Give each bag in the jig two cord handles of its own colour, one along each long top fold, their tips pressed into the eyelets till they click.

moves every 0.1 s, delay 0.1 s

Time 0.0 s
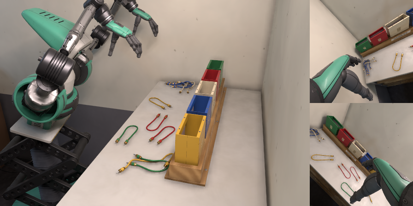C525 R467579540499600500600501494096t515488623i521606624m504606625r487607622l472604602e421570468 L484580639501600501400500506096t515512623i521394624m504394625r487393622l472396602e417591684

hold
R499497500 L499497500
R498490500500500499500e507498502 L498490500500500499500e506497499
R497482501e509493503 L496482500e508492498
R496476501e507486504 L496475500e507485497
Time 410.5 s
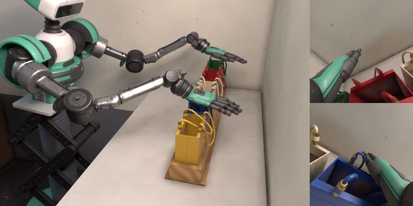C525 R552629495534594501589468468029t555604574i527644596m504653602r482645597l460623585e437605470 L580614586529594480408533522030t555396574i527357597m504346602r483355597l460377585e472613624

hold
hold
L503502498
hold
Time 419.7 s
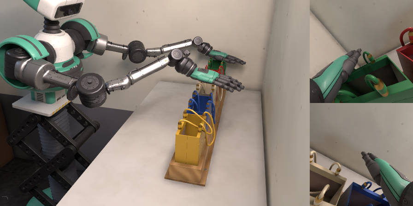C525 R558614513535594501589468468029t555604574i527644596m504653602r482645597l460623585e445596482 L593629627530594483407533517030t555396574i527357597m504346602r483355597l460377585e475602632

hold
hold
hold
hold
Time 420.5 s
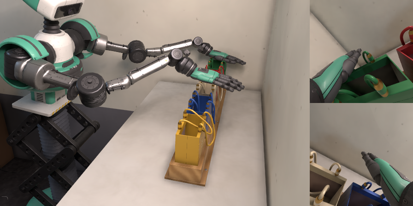C525 R558614513535594501589468468029t555604574i527644596m504653602r482645597l460623585e446596483 L593629627530594484407533517030t555396574i527357597m504346602r483355597l460377585e475602632

R507504512500497501500 L502512499
R509504523500493501500 L503501499
R511504537499489501500 L504489499
R510504544499487500500 L502478499
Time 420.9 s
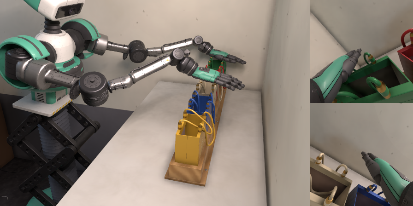C525 R561615521533594504592469476029t555604574i527644596m504653602r482645597l460623585e447595487 L594627627528594483407531518030t555396574i527357597m504346602r483355597l460377585e475601632

R508511546500487500500e506493524 L500470499
R505518539501489500500e505491520 L498469499
R503523523e503494511 L498478500
R502525508e500499502 L500487500
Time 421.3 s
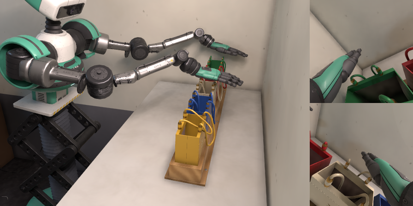C525 R563622537532594509594469490029t555604574i527644596m504653602r482645597l460623585e449592495 L593616627529594482407532517030t555396574i527357597m504346602r483355597l460377585e476597632

R502524500e499501499 L501496500
R502521497500500500500e500500499
R501517497
R501519497e499503501
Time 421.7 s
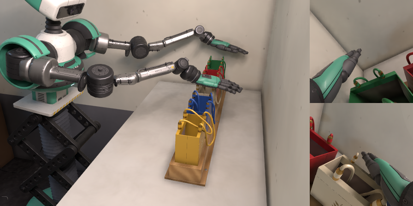C525 R564629537533594508594468490029t555604574i527644596m504653602r482645597l460623585e449592495 L593615627529594482407532517030t555396574i527357597m504346602r483355597l460377585e477596632

R502518497e499502502
R502518497e499502501
R502519497e499503500 L502502499
R503520497e499504500
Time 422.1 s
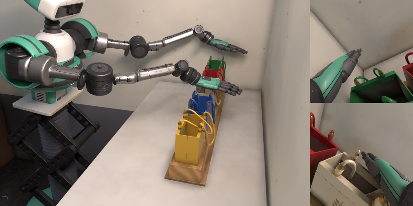C525 R564630537532594508594468491029t555604574i527644596m504653602r482645597l460623585e450590496 L593614627529594482407532517030t555396574i527357597m504346602r483355597l460377585e477596632

hold
hold
hold
R502509497
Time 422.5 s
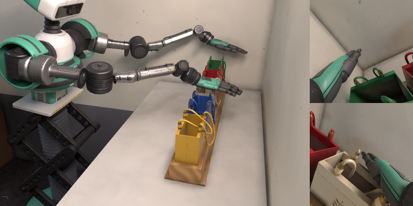C525 R564631537532594508595469491029t555604574i527644596m504653602r482645597l460623585e450590497 L593614627529594482407532517030t555396574i527357597m504346602r483355597l460377585e477596632

R502498497
R503486498e500489494
R502476498e501483495
R500470499e501483496
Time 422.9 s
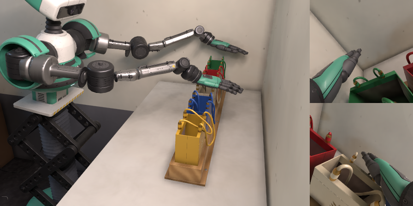C525 R565625536532594508595469490029t555604574i527644596m504653602r482645597l460623585e450585495 L594615627528594482407532517030t555396574i527357597m504346602r483355597l460377585e477596632

R499472500
R499480500
R500488500
R501495500
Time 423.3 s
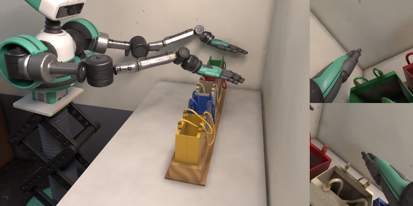C525 R564616536532594509594469490029t555604574i527644596m504653602r482645597l460623585e450582494 L593615627529594482407532517030t555396574i527357597m504346602r483355597l460377585e477596632

hold
hold
hold
hold
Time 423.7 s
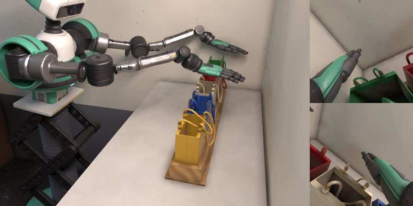C525 R565616536532594509594469490029t555604574i527644596m504653602r482645597l460623585e450581494 L594615627529594482407532517030t555396574i527357597m504346602r483355597l460377585e477596632

hold
R498489499 L498489499
R495477498 L495477498
R488463495 L489464496
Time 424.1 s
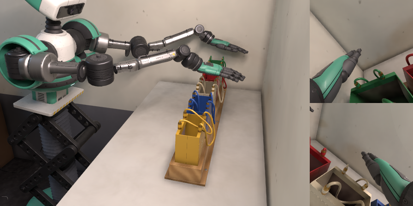C525 R564611536532594509594468490029t555604574i527644596m504653602r482645597l460623585e450579493 L593610627529594482407532517030t555396574i527357597m504346602r483355597l460377585e477596632

R482457493 L483458493
R479453490e493478475 L479454491
R477455490e492477476 L477455490
R476456490 L476457489
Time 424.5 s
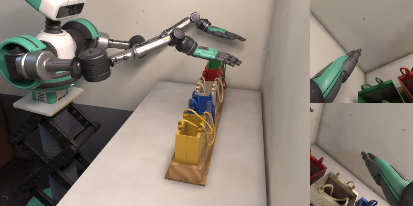C525 R556593533533594509594468490029t555604574i527644596m504653602r482645597l460623585e447571483 L585592623529594482407532517030t555396574i527357597m504346602r483355597l460377585e476596635

R476459490 L476459490
R479464491 L479464492
R483474493 L484474493
R491486497 L491487496
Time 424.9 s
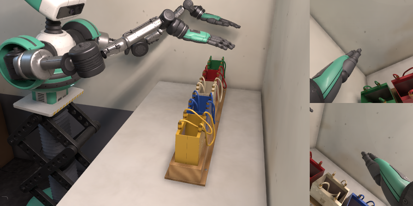C525 R547578529533594509594468490029t555604574i527644596m504653602r482645597l460623585e444566476 L576578620529594482407532517030t555396574i527357597m504346602r483355597l460377585e476594637

hold
hold
L501500500
hold
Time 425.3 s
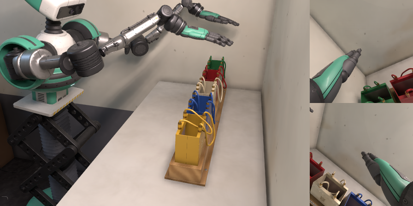C525 R547577529532594509594468491029t555604574i527644596m504653602r482645597l460623585e444565476 L576577619529594482407532517030t555396574i527357597m504346602r483355597l460377585e476594637

hold
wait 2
R500500500
hold
R498499499 L499499500
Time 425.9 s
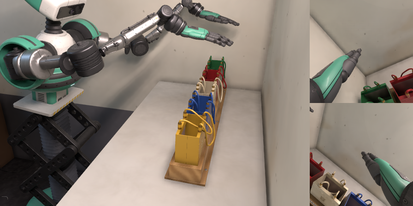C525 R547577529532594509594468491029t555604574i527644596m504653602r482645597l460623585e444565476 L576577619529594482407532517030t555396574i527357597m504346602r483355597l460377585e476594637

R497498499 L498498500
R496497499 L497498500
R497497499 L497498500
hold
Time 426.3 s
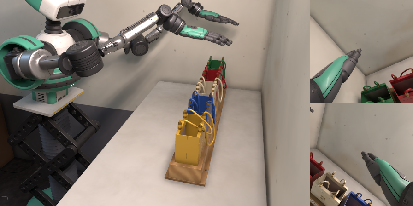C525 R545576528532594509594468491029t555604574i527644596m504653602r482645597l460623585e443565475 L575576619529594482407532517030t555396574i527357597m504346602r483355597l460377585e476594637

hold
hold
hold
R499500500
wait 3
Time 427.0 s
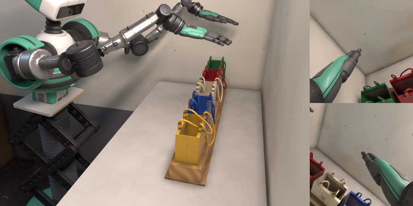C525 R545576528532594509594468491029t555604574i527644596m504653602r482645597l460623585e443565474 L575576619529594482407532517030t555396574i527357597m504346602r483355597l460377585e476594637

hold
hold
hold
hold
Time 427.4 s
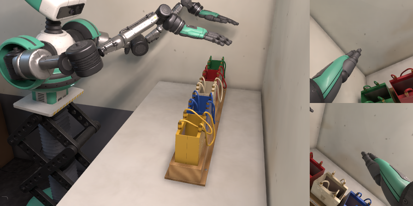C525 R545576528532594509594468491029t555604574i527644596m504653602r482645597l460623585e443565474 L575576619529594482407532517030t555396574i527357597m504346602r483355597l460377585e476594637

hold
hold
hold
hold
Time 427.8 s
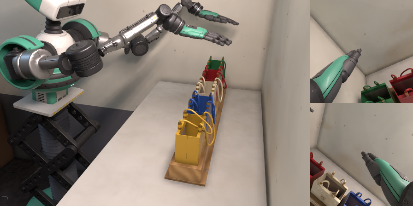C525 R545576528532594509594468491029t555604574i527644596m504653602r482645597l460623585e443565474 L575576619529594482407532517030t555396574i527357597m504346602r483355597l460377585e476594637

done
